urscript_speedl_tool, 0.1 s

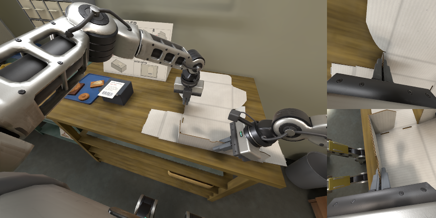R 189 417 196, -48 86 14, 25 -2 97, 3. L 104 411 416, 3 99 11, 97 0 -25, 2. Base. Head 17 48. Camera 454, 0 74 67, 100 0 0

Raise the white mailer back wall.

speedl(in_tool([0.000, 0.000, 0.000, 0.00, 0.00, 0.00]), a=5) # right
rq_move(254) # right
speedl(in_tool([-0.033, -0.006, -0.041, 0.06, 0.73, 0.02]), a=5) # left
rq_move(255) # left
set_base([0.000, 0.000, 0.00])
set_head([0.00, 0.00])
